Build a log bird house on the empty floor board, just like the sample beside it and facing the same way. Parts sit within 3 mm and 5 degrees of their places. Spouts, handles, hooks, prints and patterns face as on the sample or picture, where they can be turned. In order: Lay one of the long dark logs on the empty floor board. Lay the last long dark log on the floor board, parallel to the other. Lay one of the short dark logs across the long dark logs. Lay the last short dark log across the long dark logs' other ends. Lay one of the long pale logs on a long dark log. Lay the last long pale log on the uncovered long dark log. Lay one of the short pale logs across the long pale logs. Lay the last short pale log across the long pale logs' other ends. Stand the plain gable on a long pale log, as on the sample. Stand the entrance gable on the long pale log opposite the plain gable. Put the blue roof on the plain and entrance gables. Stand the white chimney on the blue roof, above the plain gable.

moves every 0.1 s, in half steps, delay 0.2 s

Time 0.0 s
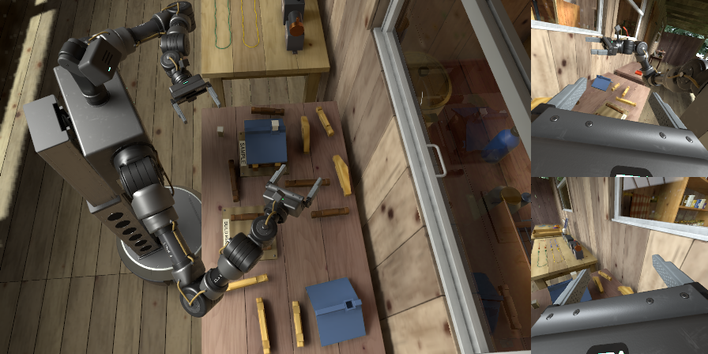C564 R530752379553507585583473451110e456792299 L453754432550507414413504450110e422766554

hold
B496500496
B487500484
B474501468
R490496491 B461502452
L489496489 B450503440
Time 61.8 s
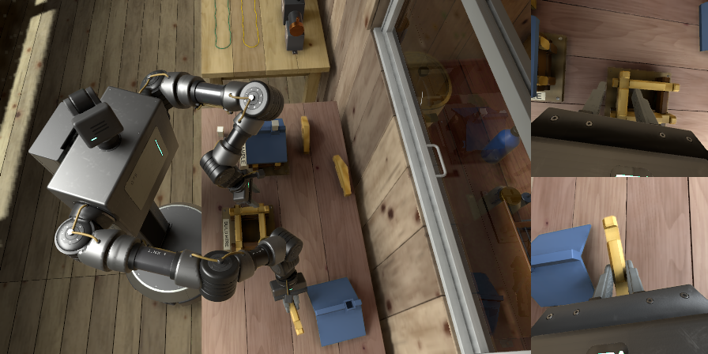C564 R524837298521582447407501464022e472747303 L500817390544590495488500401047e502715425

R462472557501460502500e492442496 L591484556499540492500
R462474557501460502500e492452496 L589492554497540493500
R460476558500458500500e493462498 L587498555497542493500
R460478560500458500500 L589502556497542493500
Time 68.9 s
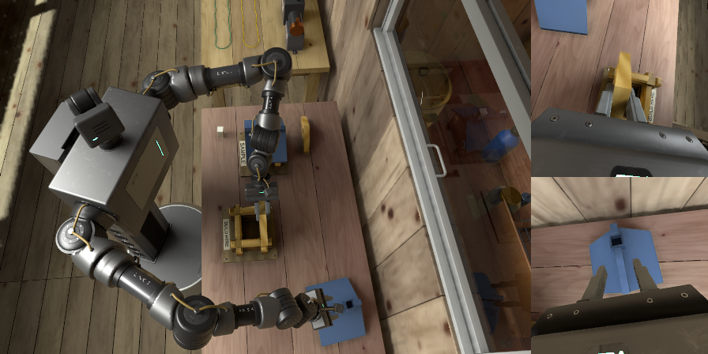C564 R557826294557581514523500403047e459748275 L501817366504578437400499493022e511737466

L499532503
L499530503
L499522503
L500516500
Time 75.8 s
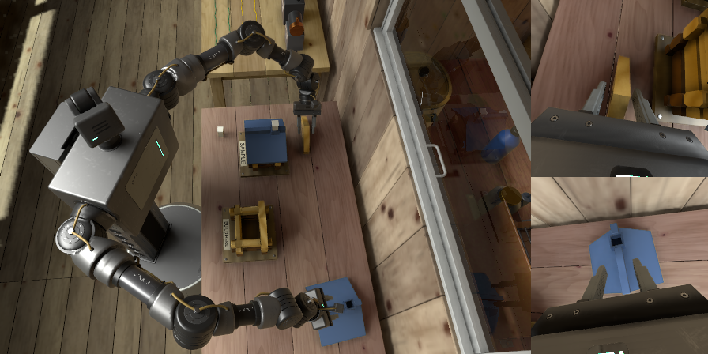C564 R557826294557581514523500403047e459748276 L546845473501578437400500498036e487757517

hold
L499490498
L499476498
L505452492
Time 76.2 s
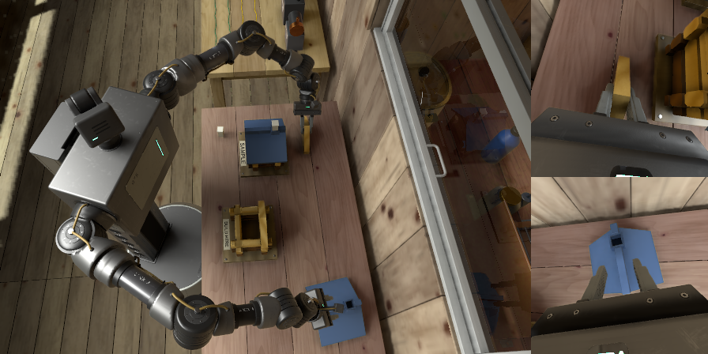C564 R557826294557581514523500403047e459748276 L546845473501578437400500498022e487756517

L511426479
L512410459
L509410439
L503418422500500500500
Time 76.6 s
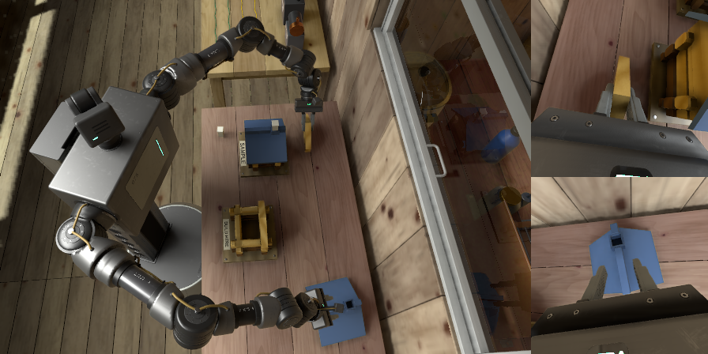C564 R557826294557581514523500403047e459748276 L548832469501578437400500498022e487750518

L493428413
L485436408
L477442404498498501500e504476494
L470448402
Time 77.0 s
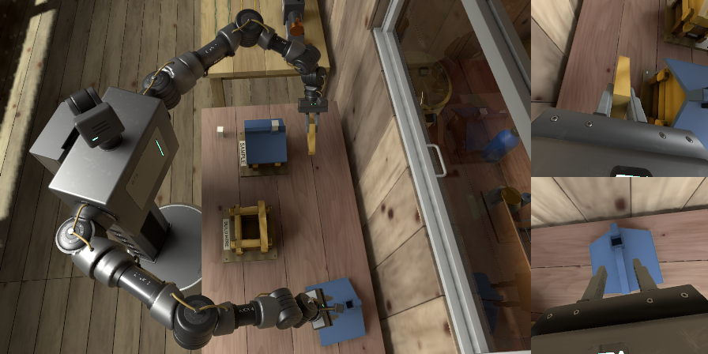C564 R557826294557581514523500403047e459748276 L548818455501578437400500498022e487744517

L465452402
L461456401500500500500
L459456402
L454460404500498500500
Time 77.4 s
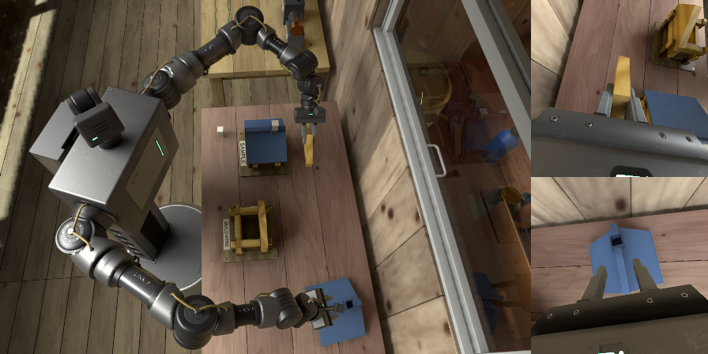C564 R557826294557581514523500403047e459748276 L542808435502578437400500497022e490740514

L449462404
L447466404e525478463
L445468405e527476458
L442470407498498501500e526476456
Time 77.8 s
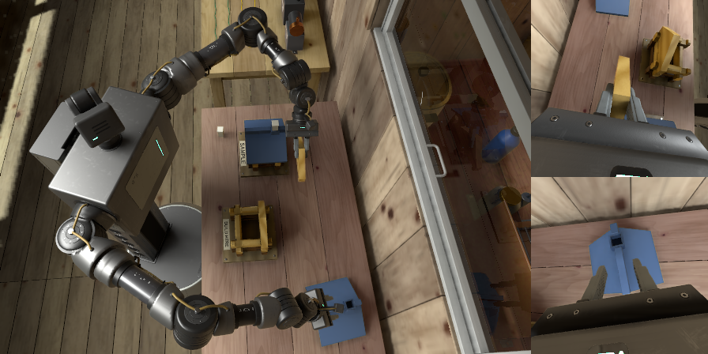C564 R557826294557581514523500403047e459748276 L532800415503578438400500496022e494737508

L437472406
L434476409
L431478413500500500500
L427482414
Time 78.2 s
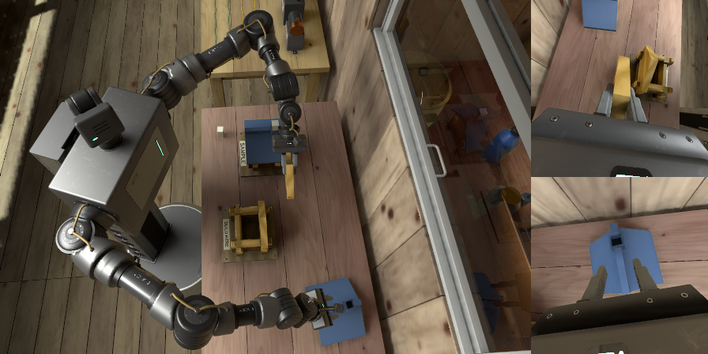C564 R557826294557581514523500403047e459748276 L520794396503578437400500495022e500732497

L425486415500498500500e528472421
L420492419e525470412
L418498424e522476404
L414510430e520486401
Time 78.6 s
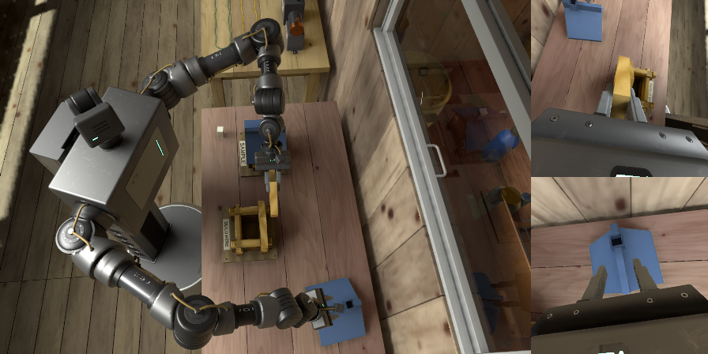C564 R557826294557581514523500403047e459748276 L505791378504578437400500494022e506727481

L412526441e516492400
L417548454498498501500e516514406
L430574473e517544421
L449586489
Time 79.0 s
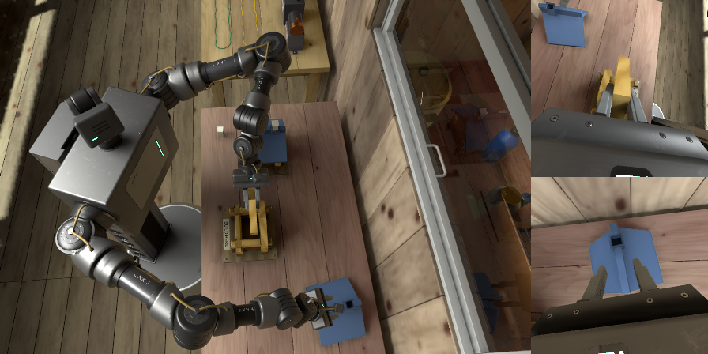C564 R557826294557581514523500403047e459748276 L487795365504578437400500493022e510726461

L470588500
L487574505
L495550504
L498526501
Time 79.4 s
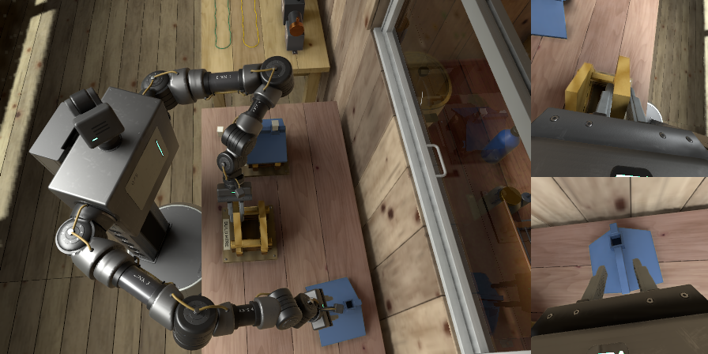C564 R557826294557581514523500403047e459748276 L478812362505578437400500493022e513741453

hold
L500502500
hold
hold
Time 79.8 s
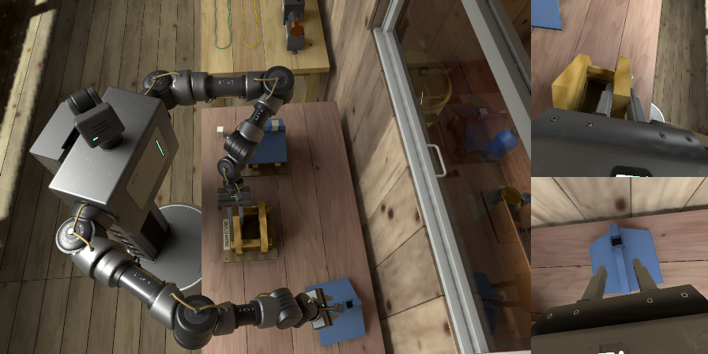C564 R557826294557581514523500403047e459748276 L478817363505577437400500493022e513745453

R508512504 L501512502
R517528504 L501526502
R524546506 L503532501
R531550508 L503528501
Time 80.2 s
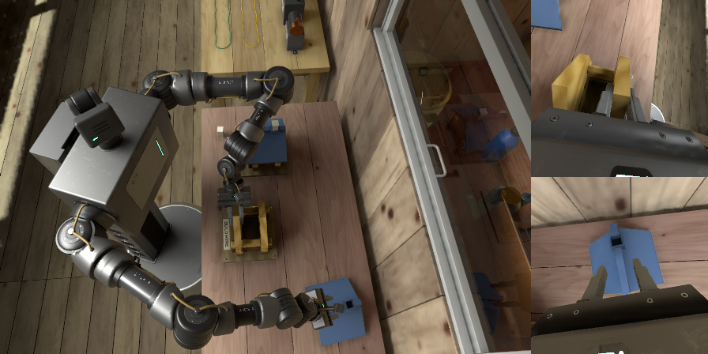C564 R558827294557581514523500403047e461750278 L478819363505578437400500493022e513748454

R524542506 L500522500
R514524503 L498514501
R504510500 L498510501
hold
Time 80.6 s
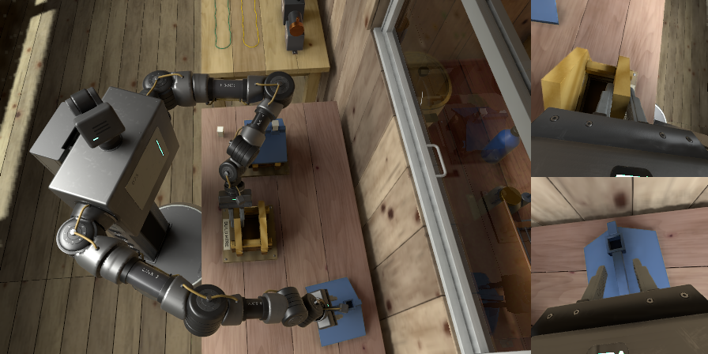C564 R563836295557581514523501403047e465758285 L479824363505577437400500493022e513753454

L500502500
hold
hold
R500498500500500500460 L500502500501502502525
R500498500500500500460
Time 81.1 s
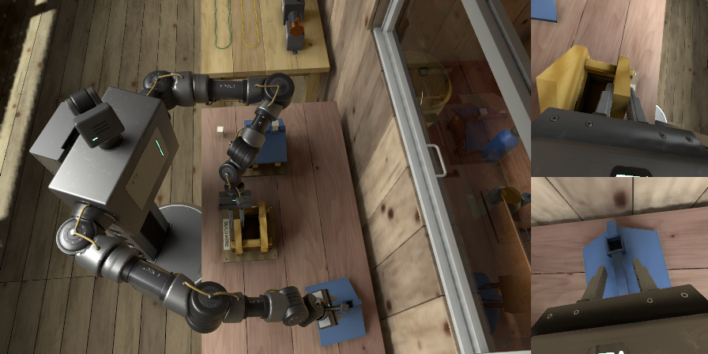C564 R564837296557581514523500403047e465758286 L478825363505578437400500493022e513754454

R500500500500500500460 L498502501500500500500
R500500500500500500467
hold
L500498500
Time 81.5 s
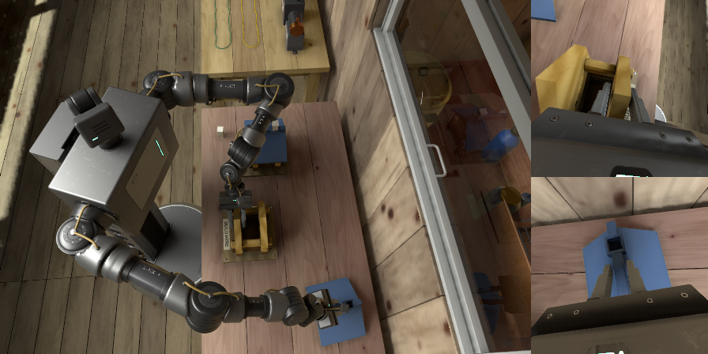C564 R564837296557581514523500403016e465758286 L478825363504578437400500493046e513754455

R500498500 L500496500
R500484500 L501484502
R499464503 L500468506e498454501
R491430510499502498500 L502438516e498426511
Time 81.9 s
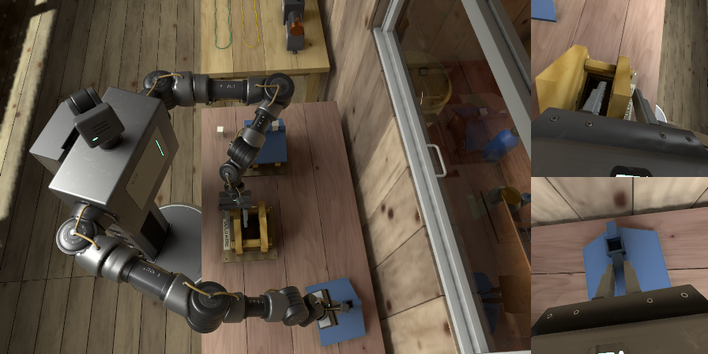C564 R564837296557581514523500403016e465758285 L478825363504578437400500493047e513753454

R479406518 L507418530502500499500
R465392532 L520420554
R454398543500502500500 L535438577503500501500
R446408554 L550464593503500501500
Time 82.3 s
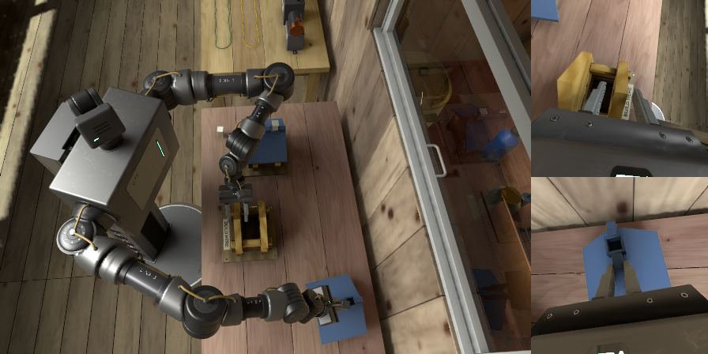C564 R561823298557581513522500402016e461745279 L480812367504578438400500493047e512737461

R440418563500504500500 L558484598504500500500
R433428566e475436486 L558498598e459506624
R428434570501504502500 L557504596504500500500
R422442572501504502500 L557506596504500500500
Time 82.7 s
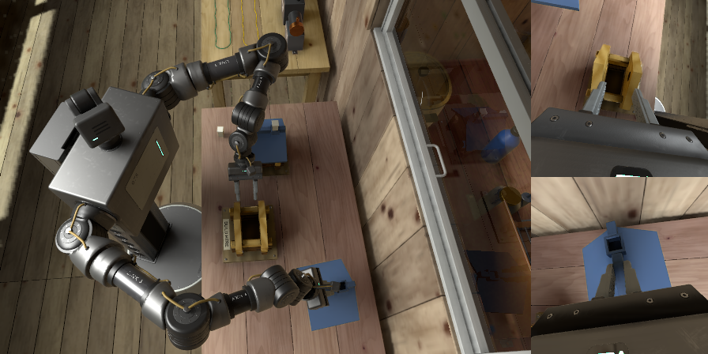C564 R550805309558581511519499402016e456731274 L490805386504579439400499493047e505736488

R421450574500504500500 L557510596504500500500
R420456577502504499500 L554512589504500500500
R419464580500506500500 L548512576504500500500
R417472580501506502500e506452538 L532506552e471500536
